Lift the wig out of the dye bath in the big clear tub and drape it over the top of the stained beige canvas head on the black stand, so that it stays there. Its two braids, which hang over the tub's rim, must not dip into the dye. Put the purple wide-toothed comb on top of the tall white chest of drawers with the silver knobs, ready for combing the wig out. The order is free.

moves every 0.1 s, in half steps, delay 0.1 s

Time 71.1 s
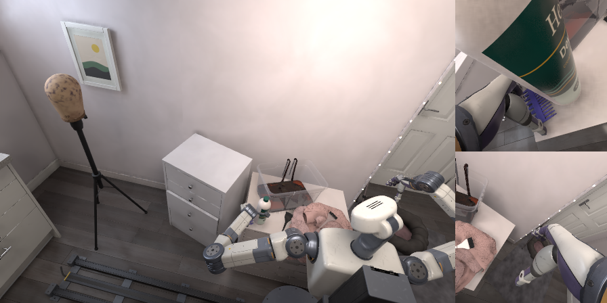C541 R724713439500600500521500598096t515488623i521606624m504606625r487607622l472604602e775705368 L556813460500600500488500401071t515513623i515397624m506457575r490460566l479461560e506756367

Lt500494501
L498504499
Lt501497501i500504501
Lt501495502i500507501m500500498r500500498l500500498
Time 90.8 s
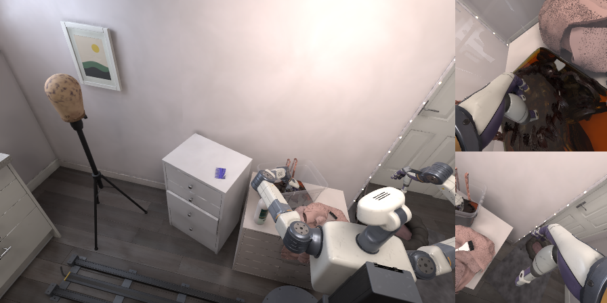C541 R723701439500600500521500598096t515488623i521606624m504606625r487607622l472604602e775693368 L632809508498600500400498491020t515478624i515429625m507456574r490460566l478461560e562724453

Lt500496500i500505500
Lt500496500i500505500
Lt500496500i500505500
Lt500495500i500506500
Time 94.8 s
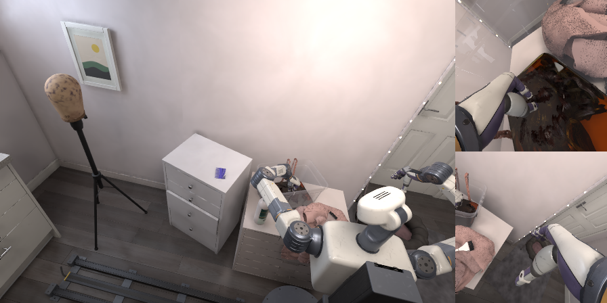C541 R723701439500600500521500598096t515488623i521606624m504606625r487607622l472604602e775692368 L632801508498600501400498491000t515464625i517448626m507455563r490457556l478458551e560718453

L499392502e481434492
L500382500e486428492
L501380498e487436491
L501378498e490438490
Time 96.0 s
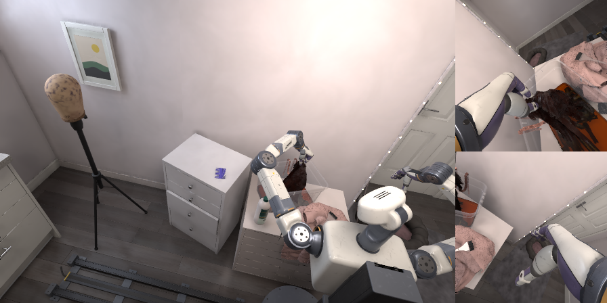C541 R723701439500600500521500598096t515488623i521606624m504606625r487607622l472604602e775692368 L632738508500600501401500490000t515464625i517448626m507455563r490457556l478458551e554685447

L498380499503492486500e492468482
L498378499502490483500e491466479
L496382498503490481500e491478486
L496380500503490481500e493484487
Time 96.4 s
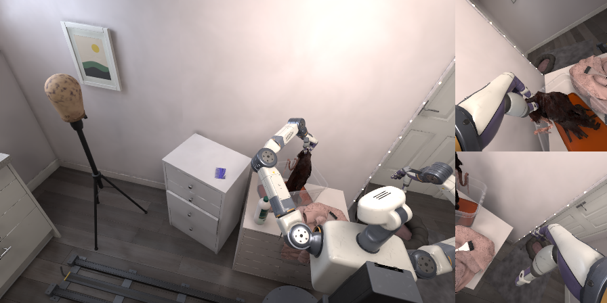C541 R723701439500600500521500598096t515488623i521606624m504606625r487607622l472604602e775692368 L632714508508600502402509485000t515464625i517448626m507455563r490457556l478458551e553678443

L496380500503488481500e498480487
L496380500503486481500e501470485
L496380495503484481500e500466479
L492380494506482480500e498464478
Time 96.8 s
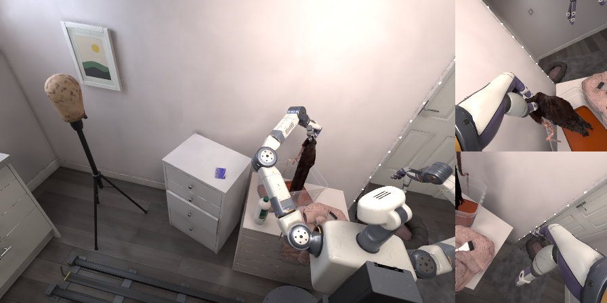C541 R723701439500600500521500598096t515488623i521606624m504606625r487607622l472604602e775692368 L632688508522597506406523477000t514463625i517448626m507455563r490457556l478458551e552674441

L490380493508478481500e494462472
L486380492508474481500e493458467
L485380490509470482500e493454462
L483382489508466484500e494454456
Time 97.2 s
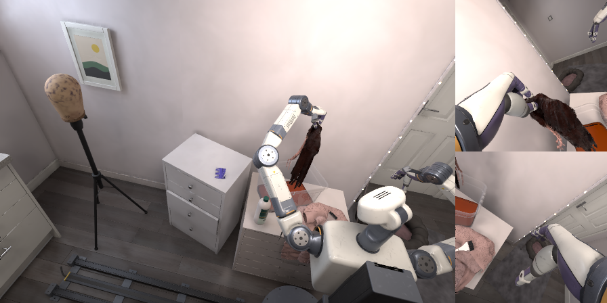C541 R723701439500600500521500598096t515488623i521606624m504606625r487607622l472604602e775692368 L630664507533593514414536465000t514463625i517448626m507455563r490457556l478458551e551666436

L482384486510464485500e497452455
L483384484510462485500e500452453
L486392475509464487500t505469486e501452448
L489400465508464489500e501450444
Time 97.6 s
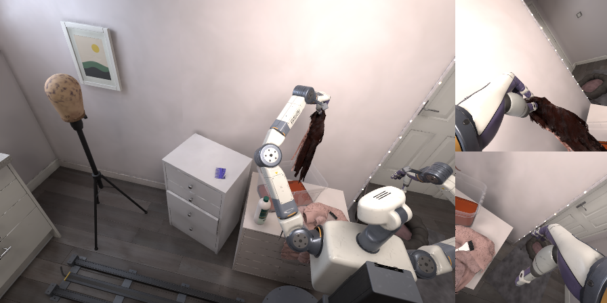C541 R723701439500600500521500598096t515488623i521606624m504606625r487607622l472604602e775692368 L627642505537588528428547448000t513463625i517448626m507455563r490457556l478458551e551657427

L495414454507464490500e499450438
L497426446506464494500
L501438439505466496500e502462445
L503446431504466497500e503470452
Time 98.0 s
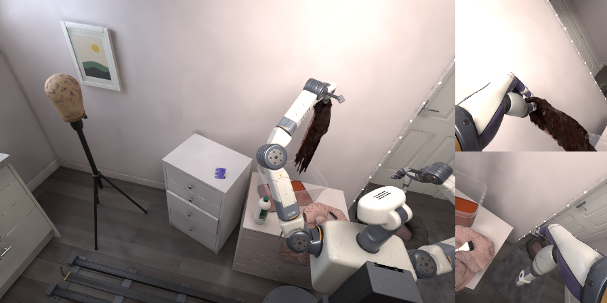C541 R723701439500600500521500598096t515488623i521606624m504606625r487607622l472604602e775692368 L625624498535584541446554435000t513463625i517448626m507455563r490457556l478458551e551647416

L505448428503468499500e508474459
L505450423503466499500e515474463
L507450424503466499500e521474468
L507452422503466499500e529474470
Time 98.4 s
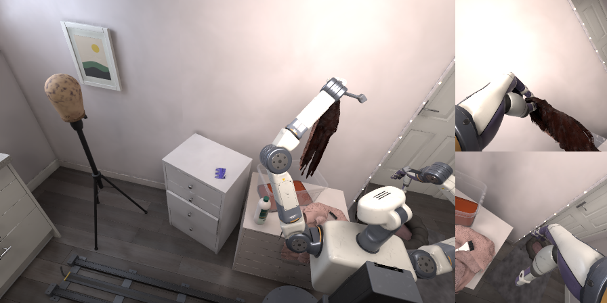C541 R723701439500600500521500598096t515488623i521606624m504606625r487607622l472604602e775692368 L625614485526583550463556426000t512463625i517448626m507455563r490457556l478458551e552642407

L506456429500470500500e536476476
L505462439500474500500e535480480
L504472459500480500500e529484488
L501486480
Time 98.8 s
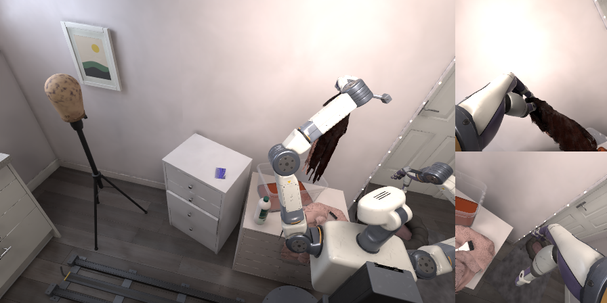C541 R724701439500600500521500598096t515488623i521606624m504606625r487607622l472604602e775692368 L626605471515582555479557421000t511463625i517448626m507455563r490457556l478458551e558637402

hold
hold
hold
hold
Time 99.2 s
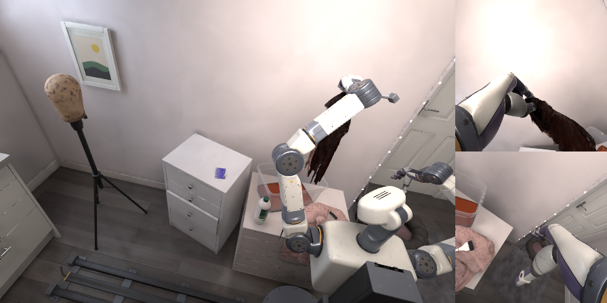C541 R723701439500600500521500598096t515488623i521606624m504606625r487607622l472604602e775692368 L626603468513582556483557420000t511463625i517448626m507455563r490457556l478458551e560636402

B500502500
B500506500
B500511500
B500515500
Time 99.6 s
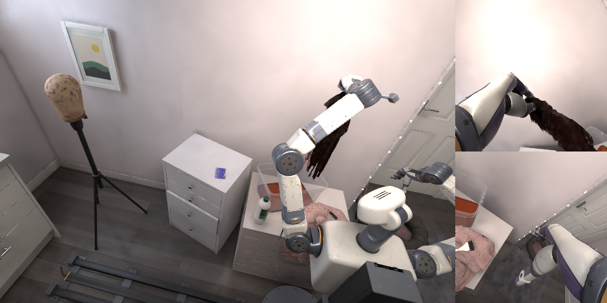C541 R723701439500600500521500598096t515488623i521606624m504606625r487607622l472604602e774692368 L626603468512582556483557420000t511463625i517448626m507455563r490457556l478458551e559636402

B500520500
B500524500
B500528499
B500532499
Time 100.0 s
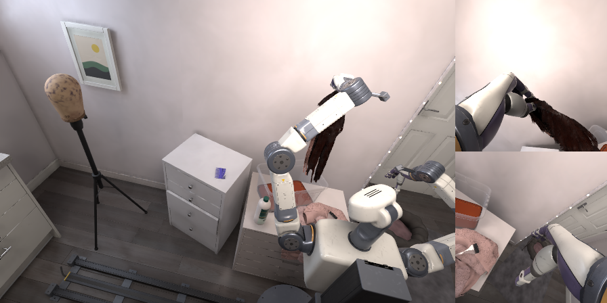C541 R715701441500600500521500598096t515488623i521606624m504606625r487607622l472604602e766692370 L618603470513582556483557420000t511463625i517448626m507455563r490457556l478458551e551636403

B500536500
B500540500
B500544499
B500548499
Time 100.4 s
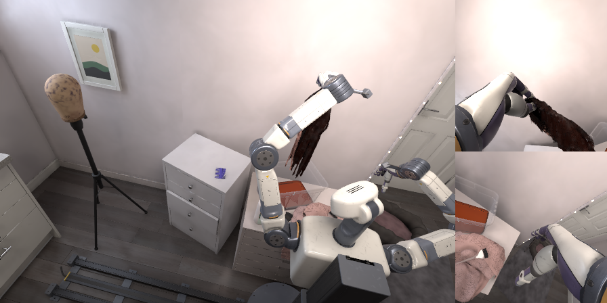C541 R701701444500600500522500598096t515488623i521606624m504606625r487607622l472604602e752692373 L603603473513582556483557420000t511463625i517448626m507455563r490457556l478458551e537636407

B500551500
B500554500
B499558499
B499560499
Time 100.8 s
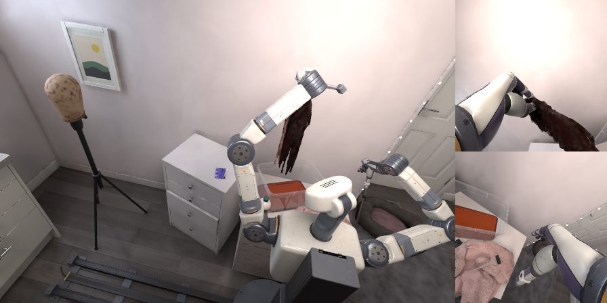C541 R680701448500600500522500598096t515488623i521606624m504606625r487607622l472604602e731692377 L583603478513582556482557420000t511463625i517448626m507455563r490457556l478458551e516636411

B500563499
B500566499
B500569499
B500571500
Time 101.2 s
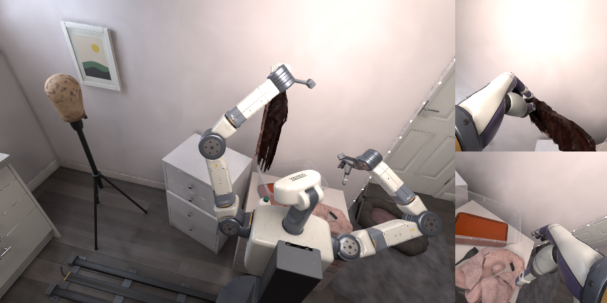C541 R658701453500600500522500598096t515488623i521606624m504606625r487607622l472604602e705692382 L561603483513582556482557420000t511463625i517448626m507455563r490457556l478458551e490636417

B499571500
L499498497 B499573499
B499575499
B499576499
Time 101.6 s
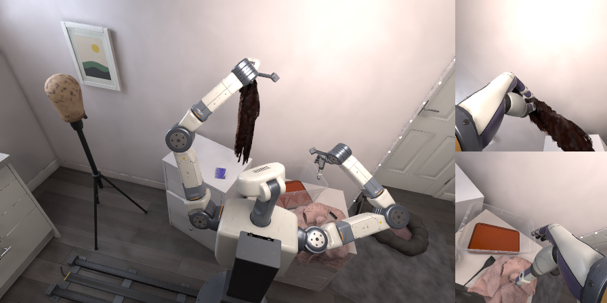C541 R628701459500600500522500598096t515488623i521606624m504606625r487607622l472604602e676692389 L531603489513582556482557420000t511463625i517448626m507455563r490457556l478458551e461636424

B500577499
B500578499
B499578499
B499579499
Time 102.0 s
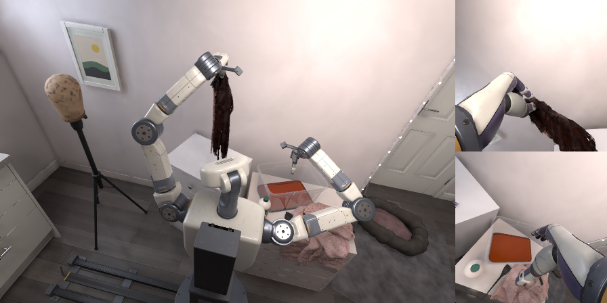C541 R593701467500600500522500597096t515488623i521606624m504606625r487607622l472604602e644692395 L496603497513582556482557420000t511463625i517448626m507455563r490457556l478458551e429636431

B499578499
B499578499
B499577499
B499575499
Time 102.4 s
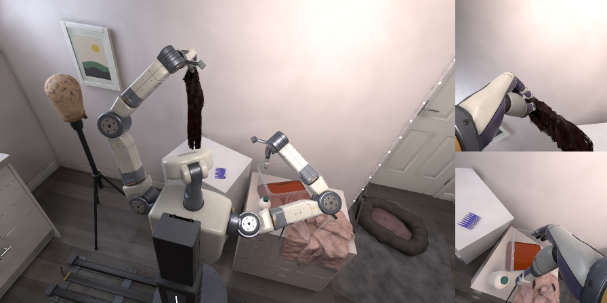C541 R565701472500600500523500597096t515488623i521606624m504606625r487607622l472604602e612692402 L468603503513582556482557420000t511463625i517448626m507455563r490457556l478458551e397636438

B499575499
B499574499
B498572500
B498570500
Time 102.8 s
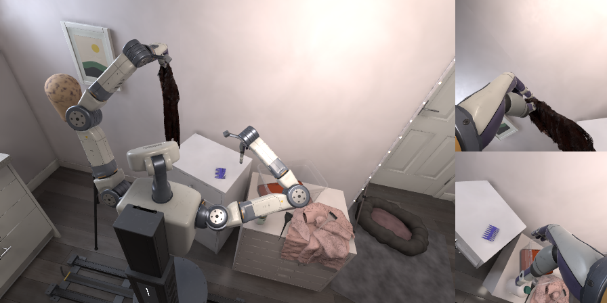C541 R534701479500600500523500597096t515488623i521606624m504606625r487607622l472604602e581692408 L438603510513582556481557420000t511463625i517448626m507455563r490457556l478458551e366636445

B499568499
B499566499
B499563499
B499559499
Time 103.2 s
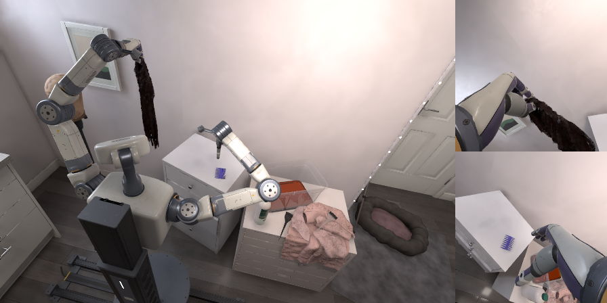C541 R506701485500600500523500597096t515488623i521606624m504606625r487607622l472604602e552692414 L409603516514582556481557420000t511463625i517448626m507455563r490457556l478458551e338636451

B499557499
B499555500
B499551500
B499547499
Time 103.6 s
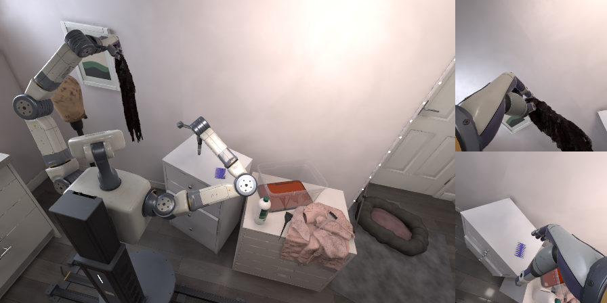C541 R479701491500600500523500597096t515488623i521606624m504606625r487607622l472604602e529692419 L382603522514582556481557420000t511463625i517448626m507455563r490457556l478458551e314636456

B499543499
B499539500
B499535500
B499532500
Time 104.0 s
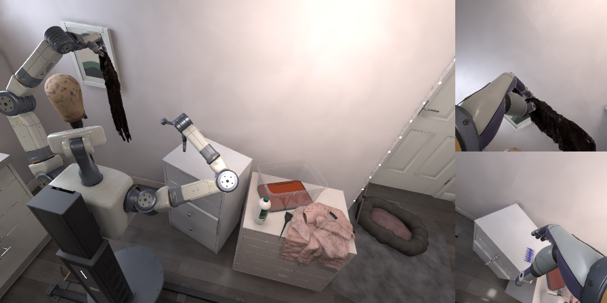C541 R460701495500600500523500597096t515488623i521606624m504606625r487607622l472604602e511692422 L364603526514582556481557420000t511463625i517448626m507455563r490457556l478458551e296636460

B500528499
B500523500
B499519500
B499515500
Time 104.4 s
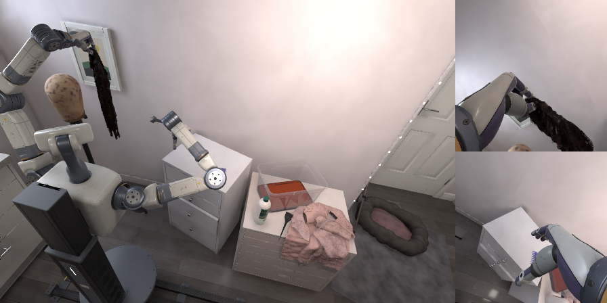C541 R449701497500600500524500597096t515488623i521606624m504606625r487607622l472604602e499692425 L352603529514582556481557420000t511463625i517448626m507455563r490457556l478458551e284636463

B500510499
B500505500
hold
hold
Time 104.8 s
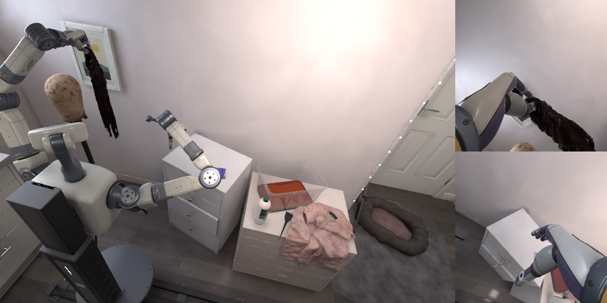C541 R444701498500600500524500597096t515488623i521606624m504606625r487607622l472604602e494692426 L347603529514582556481557420000t511463625i517448626m507455563r490457556l478458551e280636464

hold
hold
hold
hold
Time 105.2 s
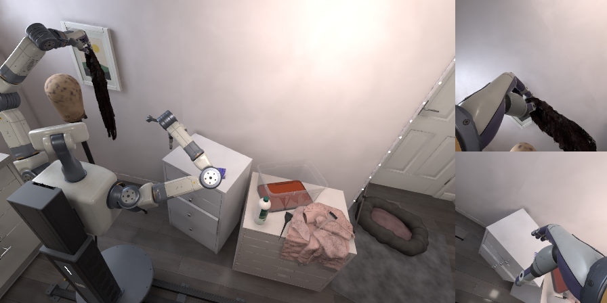C541 R445701498500600500524500597096t515488623i521606624m504606625r487607622l472604602e494692426 L348603529514582556481557420000t511463625i517448626m507455563r490457556l478458551e280636464

hold
hold
hold
hold
